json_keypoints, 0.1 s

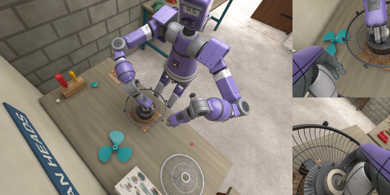R 386 48 156, 1 0 -100, -33 94 -1, 56, tips 15 11 124, 24 82 126, 7 82 125, -10 40 65. L 379 277 285, -22 14 -97, -80 54 26, 46, tips 15 -16 124, 24 -77 126, 6 -77 126, -10 -40 66. Base. Camera 745 309 1040, -41 -30 -86, -70 71 8
{"right": {"points": [385.6, 48.5, 276.2, 398.8, 12.2, 156.4, 373.8, 83.9, 156.0], "thumb": [14.9, 11.0, 124.4], "index": [23.7, 82.4, 125.6], "middle": [6.5, 81.5, 125.3], "ring": [-9.9, 40.0, 65.3]}, "left": {"points": [404.8, 260.2, 401.3, 352.3, 294.1, 293.7, 405.0, 258.9, 276.9], "thumb": [15.0, -16.2, 124.4], "index": [24.0, -76.7, 125.7], "middle": [6.0, -76.8, 125.7], "ring": [-10.2, -40.4, 66.0]}, "base": [0.0, 0.0, 0.000]}

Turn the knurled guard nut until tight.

{"right": {"points": [384.3, 50.3, 276.1, 412.5, 24.4, 156.2, 356.7, 75.8, 156.0], "thumb": [15.6, 10.6, 124.4], "index": [23.7, 82.2, 125.6], "middle": [6.6, 82.2, 125.5], "ring": [-9.9, 40.0, 64.7]}, "left": {"points": [404.9, 260.6, 401.1, 352.2, 294.6, 293.6, 405.3, 259.1, 276.7], "thumb": [14.6, -16.2, 124.4], "index": [23.9, -77.1, 125.7], "middle": [5.9, -77.2, 125.6], "ring": [-10.2, -40.4, 65.4]}}
